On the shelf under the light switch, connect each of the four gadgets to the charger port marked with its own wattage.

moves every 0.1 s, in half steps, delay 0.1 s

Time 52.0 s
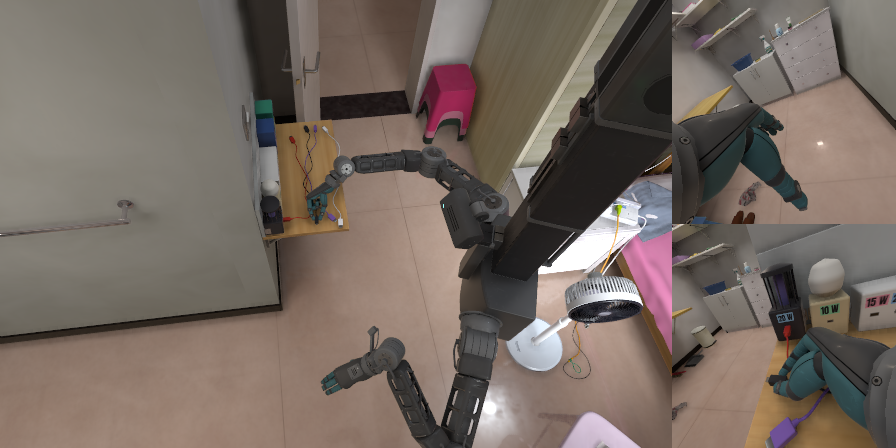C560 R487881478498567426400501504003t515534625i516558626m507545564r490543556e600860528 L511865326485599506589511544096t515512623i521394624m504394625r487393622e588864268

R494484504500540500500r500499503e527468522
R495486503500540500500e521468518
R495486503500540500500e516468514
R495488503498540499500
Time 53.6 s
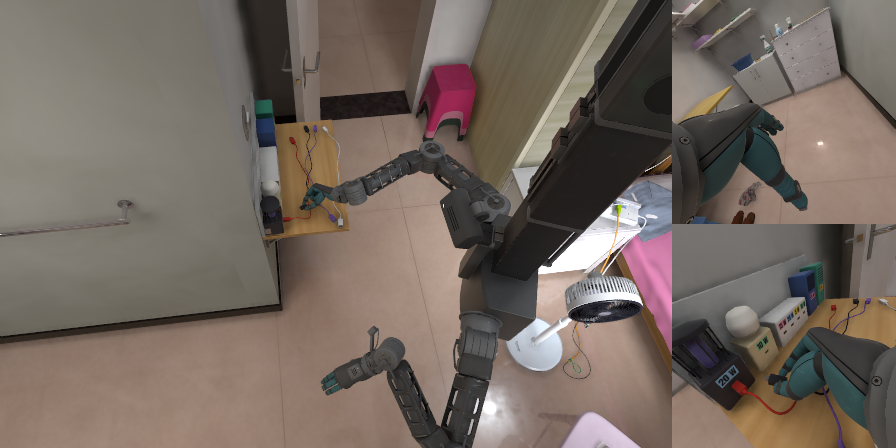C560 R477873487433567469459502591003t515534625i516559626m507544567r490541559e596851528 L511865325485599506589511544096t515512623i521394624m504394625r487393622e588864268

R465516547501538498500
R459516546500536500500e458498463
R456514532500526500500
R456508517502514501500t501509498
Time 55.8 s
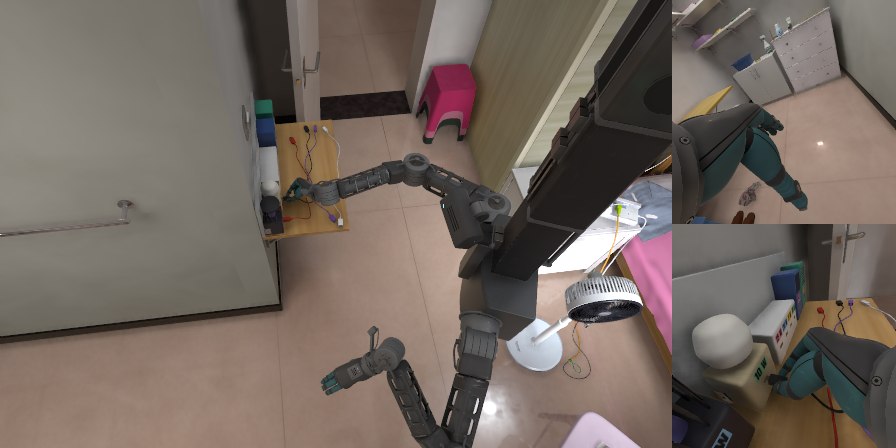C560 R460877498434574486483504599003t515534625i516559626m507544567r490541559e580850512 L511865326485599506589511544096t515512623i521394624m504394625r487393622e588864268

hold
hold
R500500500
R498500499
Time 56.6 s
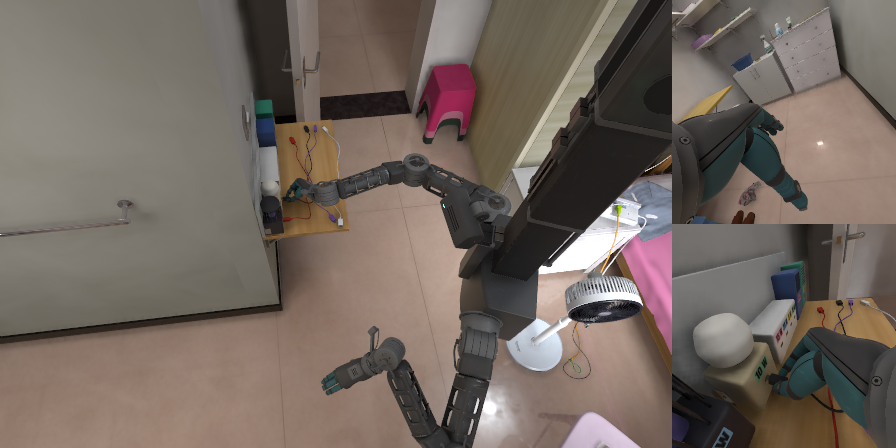C560 R460877497434574486483504599003t515534625i516559626m507544567r490541559e580850511 L512866326485599506589511544096t515512623i521394624m504394625r487393622e588864268

Rt502512497i502488496m500501498r500501498
Rt502513496i502487496
Rt502519493i503482493m500500498
Rt503521492i504479491r500500499
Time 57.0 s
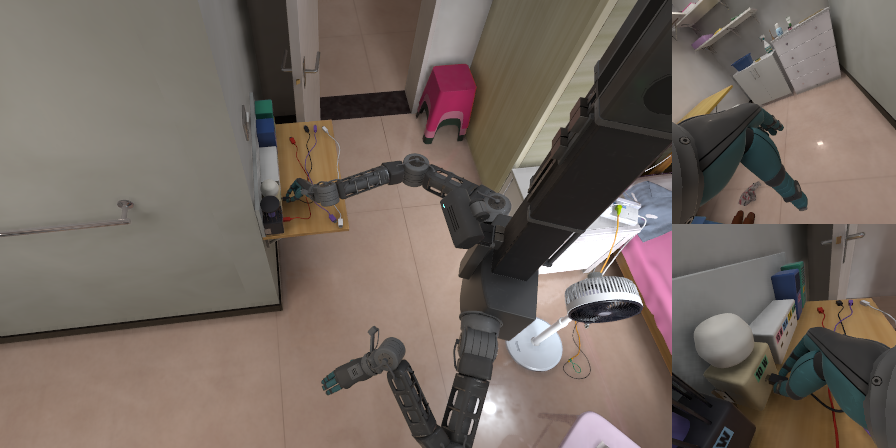C560 R460877497434574486483504599003t515534625i516559626m507545565r490542557e580850511 L512866326485599506589511544096t515512623i521394624m504394625r487393622e588864268

Ri504478491
Rm499500499r500501499
hold
hold
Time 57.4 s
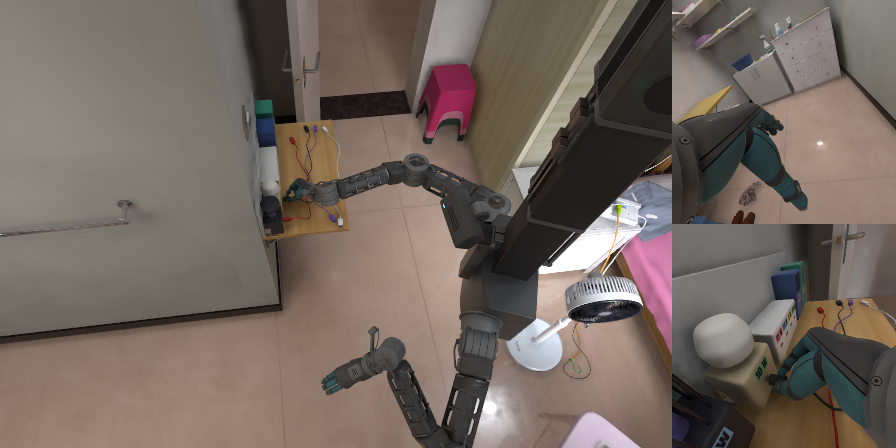C560 R460877497434574486483504599002t514535625i518558626m506545563r490543556e580850511 L512866326485599506589511544096t515512623i521394624m504394625r487393622e588864268

hold
hold
R493498496t506520493
R490498492
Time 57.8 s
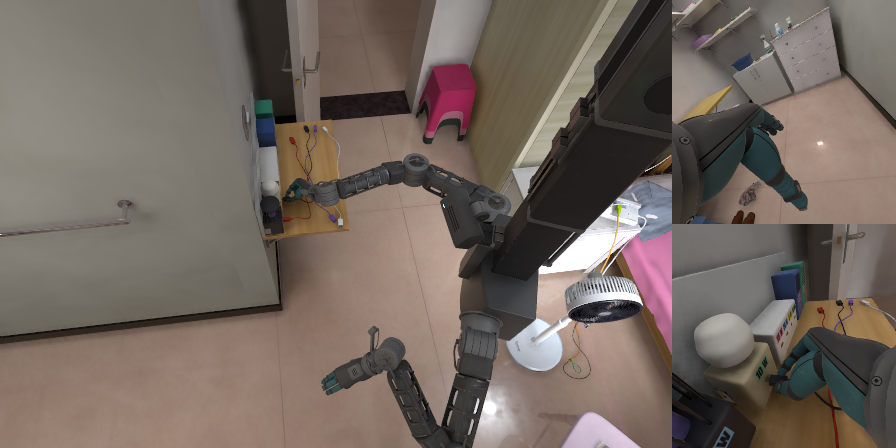C560 R460877497434574486483504599001t513535624i518558626m506545563r490543556e580850511 L512866326485599506589511544096t515512623i521394624m504394625r487393622e588864268

R486496491
R484496490
R484496492t509520493
hold
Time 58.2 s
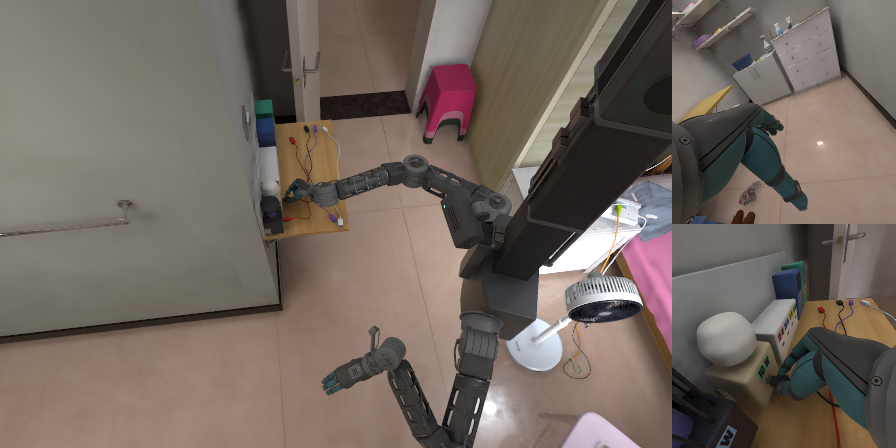C560 R459877497434574487484504599001t510536624i518558626m506545563r490543556e579850510 L512866326485599506589511544096t515512623i521394624m504394625r487393622e588864268

Rt512520493
hold
R487494489
R485492487t514520493
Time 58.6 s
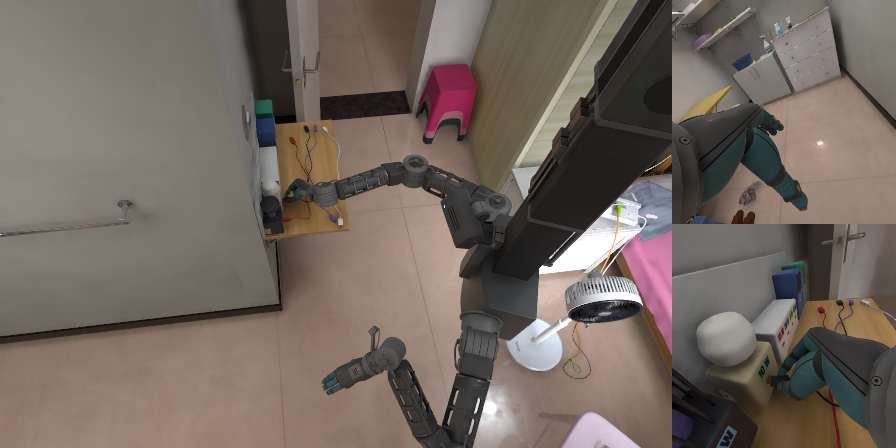C560 R459877497434574487484503599000t510536624i518558626m506545563r490543556e578850509 L512866326485599506589511544096t515512623i521394624m504394625r487393622e588864268

R487488483
hold
R484492486
hold
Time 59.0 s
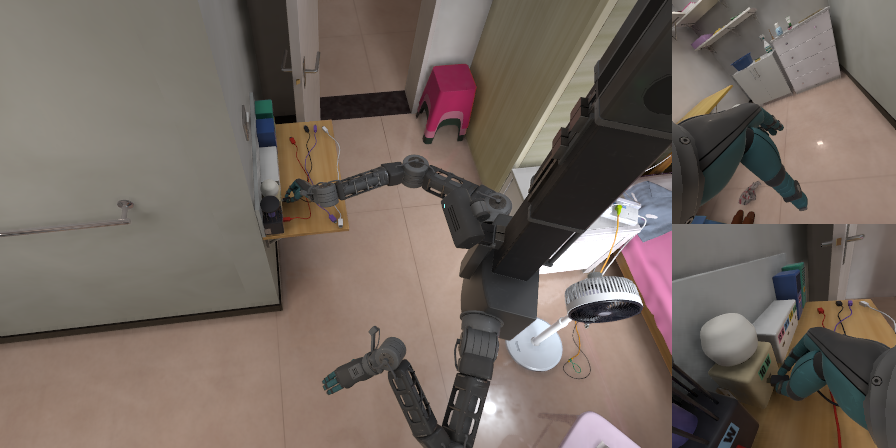C560 R459876496434574487484503599001t512536624i518558626m506545563r490543556e578850509 L512866326485599506589511544096t515512623i521394624m504394625r487393622e588864268

Rt505520493
Rt505522492i503477490
Rt506523491i503476489
hold
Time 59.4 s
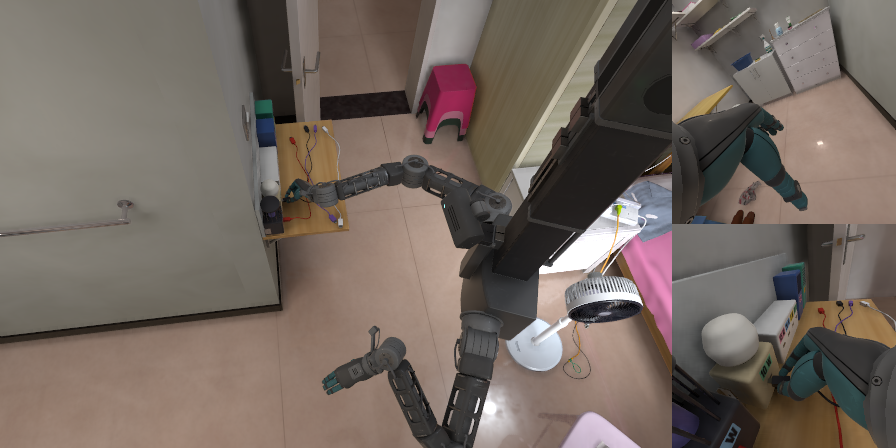C560 R459876496434574487484503599000t509536624i515559626m506545563r490543556e578850509 L512866326485599506589511544096t515512623i521394624m504394625r487393622e588864268

Rt510523492
hold
hold
R481494487
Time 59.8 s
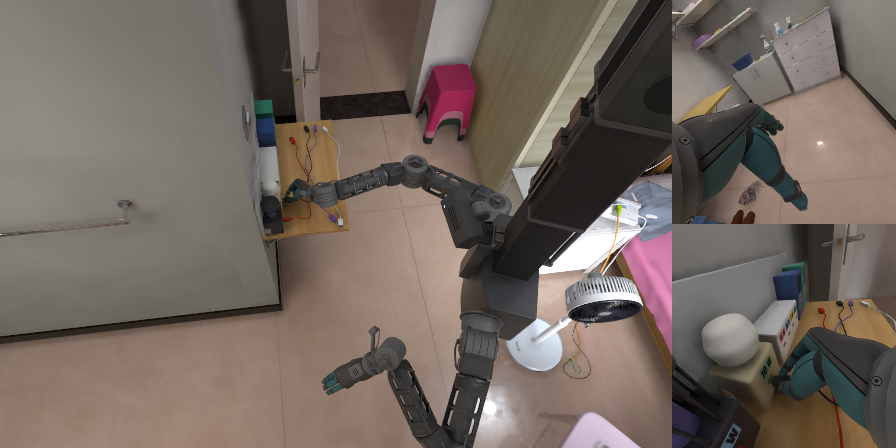C560 R459876496434574487484503599000t509537624i515559626m506545563r490543556e578850509 L512866326485599506589511544096t515512623i521394624m504394625r487393622e588864268

R477492486
Rt509522492
hold
hold
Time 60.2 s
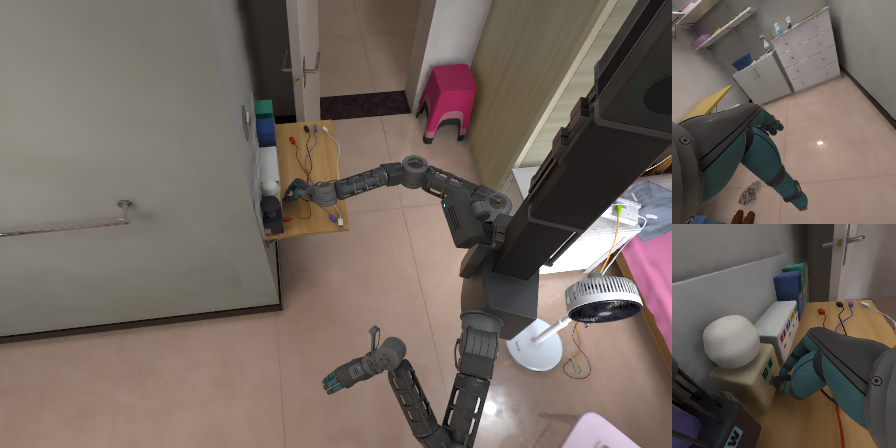C560 R458876496434574487484503599000t506538623i515560626m506545563r490543556e577849508 L512866326485599506589511544096t515512623i521394624m504394625r487393622e588864268

hold
hold
R482500479
R481502475
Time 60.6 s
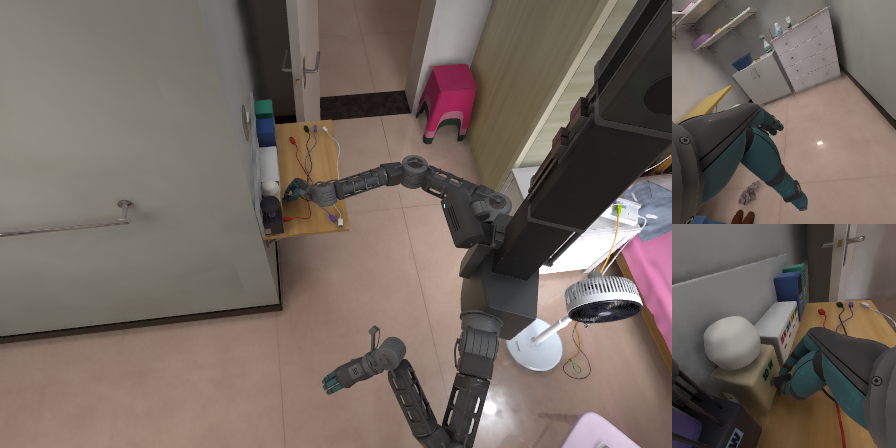C560 R458875496434574487484503599000t505539623i515560626m506545563r490543556e577849508 L512866326485599506589511544096t515512623i521394624m504394625r487393622e588864268

hold
hold
hold
R480498472e490494486
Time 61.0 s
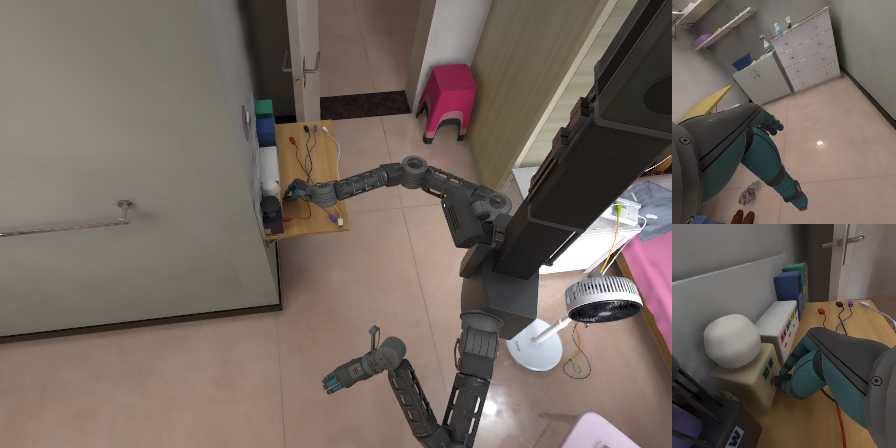C560 R458876496434574488485503599000t505540622i515561626m506545563r490543556e577849507 L512866326485599506589511544096t515512623i521394624m504394625r487393622e588864268

R479496468e492490487
R480496470e492498487
Re494502492
hold
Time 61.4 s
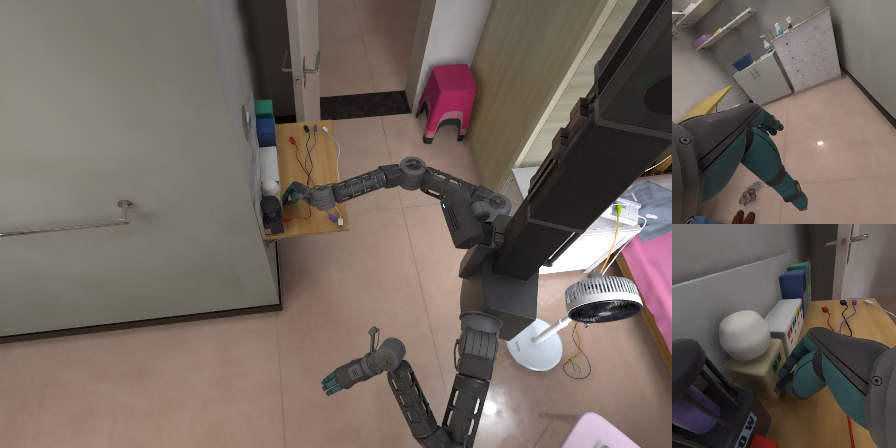C560 R456875492434574486483503599000t499541621i516557625m506545563r490543556e576848506 L512866325485599506589511544096t515512623i521394624m504394625r487393622e588864268

hold
hold
R499492497t517518495i504478491
R506486500t516511497i503485494m500500502r500499502
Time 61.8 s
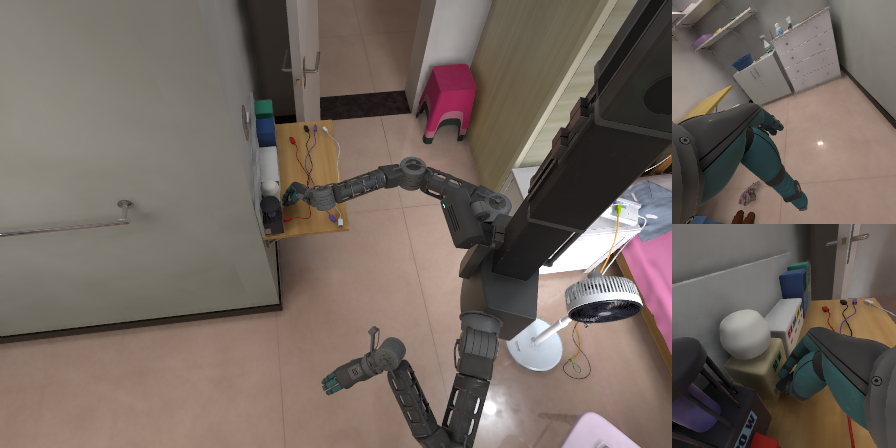C560 R456876492434574486483504599000t499541621i516556625m506545563r490543556e576848506 L512866325485599506589511544096t515512623i521394624m504394625r487393622e588864268

R512482502t514498501i500499498m500500504r500497506
R516484503t514489503i498509500m500500507r500498506
R518486504t512490502i498511500m500499505r500499506
R518484504t512491502i498510501m500500503r500499505
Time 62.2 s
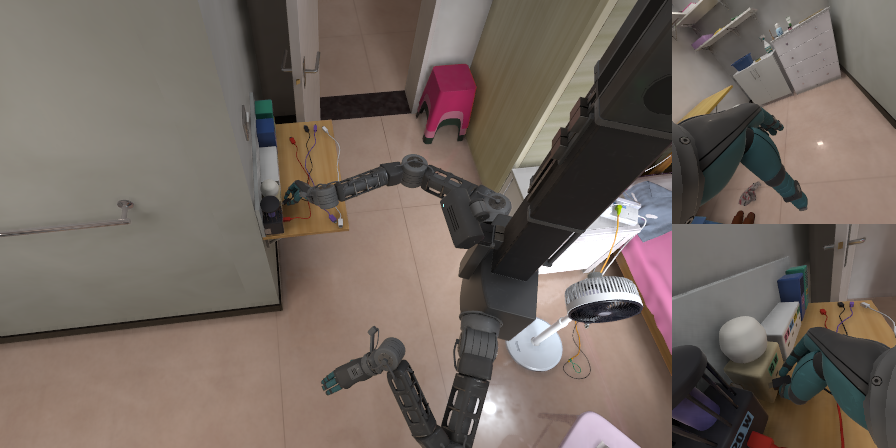C560 R459873492434574486483504598006t510532623i516561625m506544569r490541562e578848508 L512865325485599506589511544096t515512623i521394624m504394625r487393622e588864268

R518484502t504496500i499504500m500500502
R518484504t501499500m500500502
Ri500499500m500500502
R504496499t499501500i500499500m500500502
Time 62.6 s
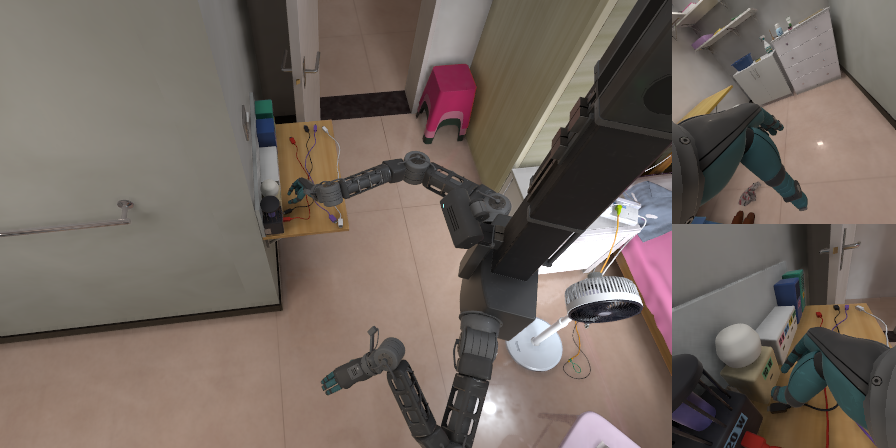C560 R463869492434573486483504599014t516526624i515567625m506544572r490540566e580847512 L511865326485599506589511544096t515512623i521394624m504394625r487393622e588864268

R500500500m500500502
hold
Rm500500501
hold
hold
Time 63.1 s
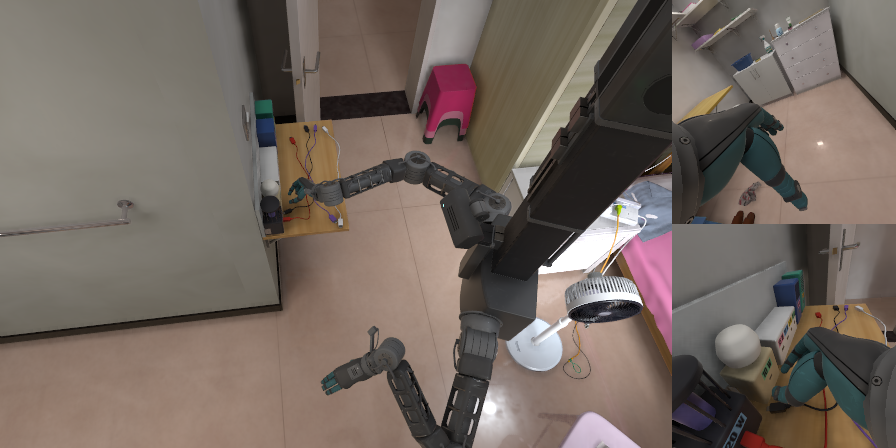C560 R463869492434574486483504599013t515527624i515567625m506544574r490540566e580847512 L511865326485599506589511544096t515512623i521394624m504394625r487393622e588864268

R507506492499494504500
R514512484500486506500
R525520475501478509500
R530524466501474511500e539514541
R530522468500476513500e535516535
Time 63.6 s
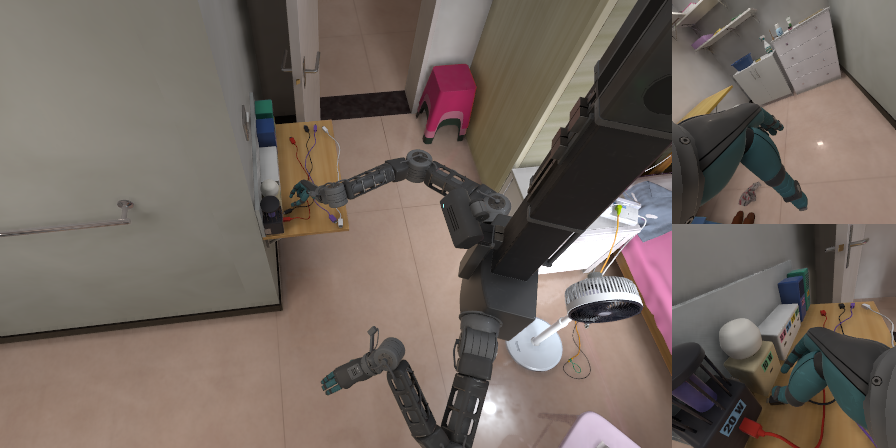C560 R465871489432571481475503597013t515527624i515567625m506544574r490540566e584849516 L511865325485599506589511544096t515512623i521394624m504394625r487393622e588864268

R521516475499480508500e529514527
R511510487501488504500e516510514
hold
hold
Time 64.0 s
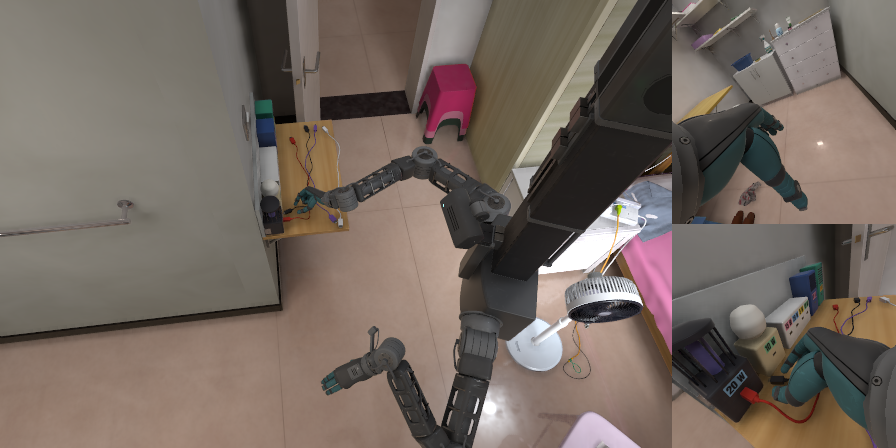C560 R470875484431567471462500592013t515527624i515567625m506544574r490540566e589852521 L511865326485599506589511544096t515512623i521394624m504394625r487393622e588864268

hold
hold
R494506506
R484512509500498500500
R472522516498496499500
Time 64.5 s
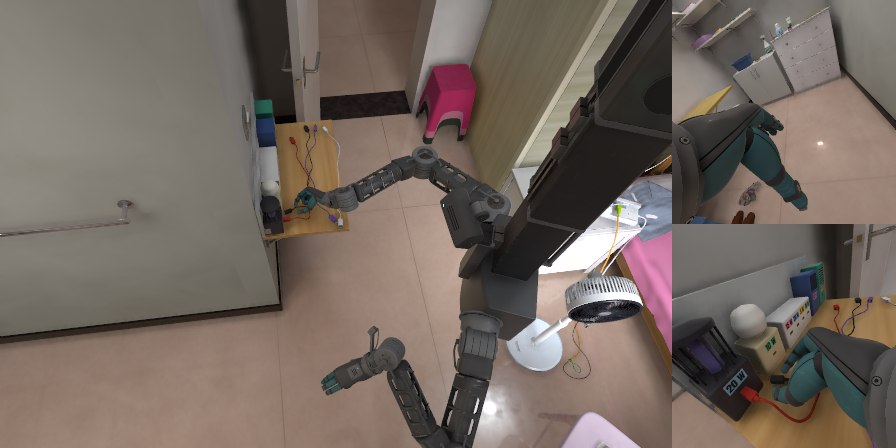C560 R470875484431567471461500592013t515527624i515567625m506544574r490540566e589852521 L511865326485599506589511544096t515512623i521394624m504394625r487393622e588864268

R464526520498496499500
R463532521500496500500
R471532518
R484530511500498500500
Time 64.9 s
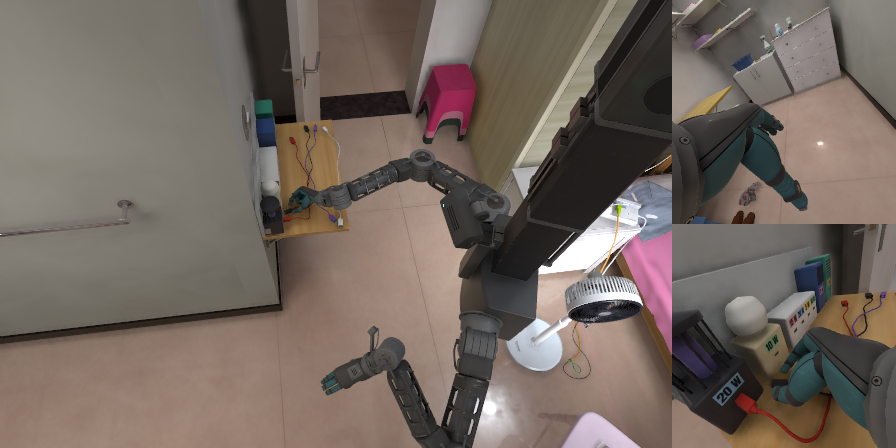C560 R463880488432567469459501591013t515527624i515567625m506544574r490540566e587854519 L511865326485599506589511544096t515512623i521394624m504394625r487393622e588864268

R492524504
R497518501
R500514500e498500499
hold
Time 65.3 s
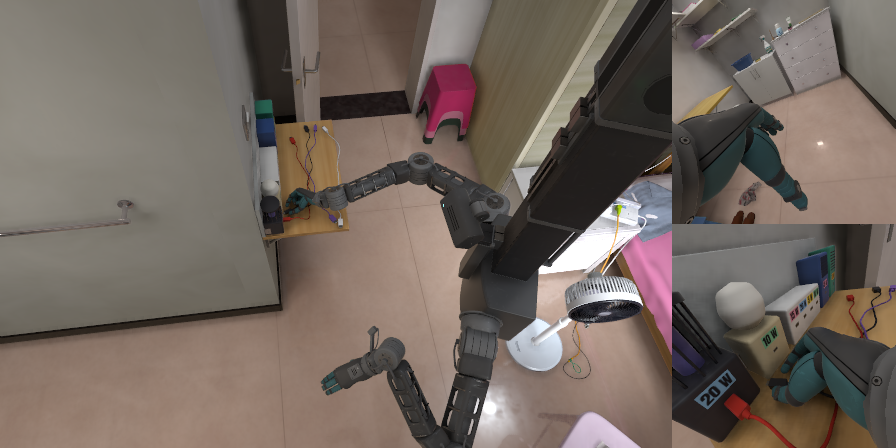C560 R461885489433567468458501591013t515527624i515567625m506544574r490540566e587856518 L511865326485599506589511544096t515512623i521394624m504394625r487393622e588864268

hold
R500502500
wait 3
Rt499504500i500496500
hold
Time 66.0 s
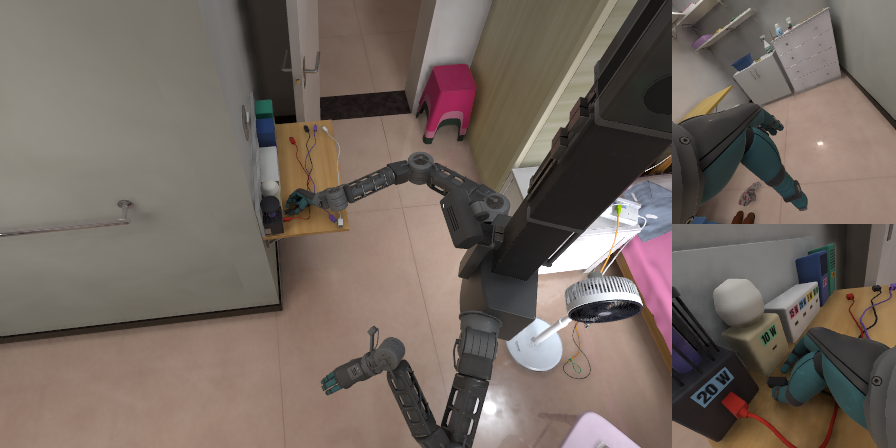C560 R461886489433567468458501591013t515527624i515566625m506544574r490540566e587856518 L511865326485599506589511544096t515512623i521394624m504394625r487393622e588864268

Rt499504500i500495500
Rt499504500i500495500
Rt499504500i500495500
Rt500504500i501494500
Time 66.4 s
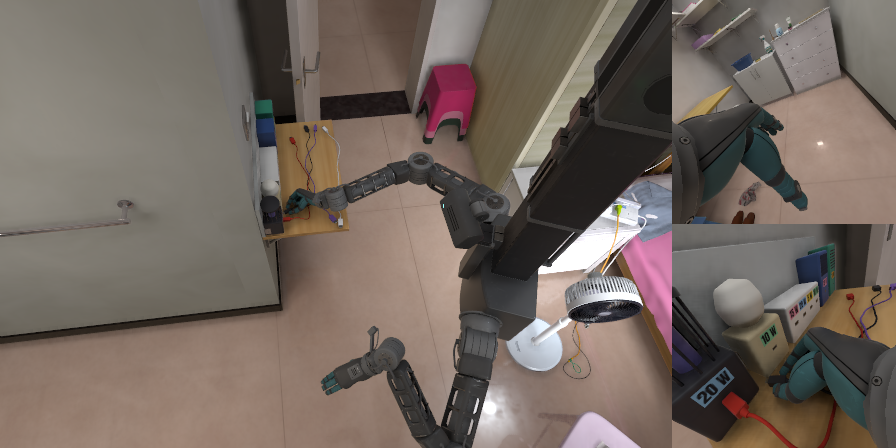C560 R461886489433567468458501591006t516532624i515561626m506544574r490540566e587856518 L511865326485599506589511544096t515512623i521394624m504394625r487393622e588864268

Rt499500500i500497500
Rt500505498i501495498r500500499
Rt500509497i501491497m500500497r500500497
Rt501513496i502489496
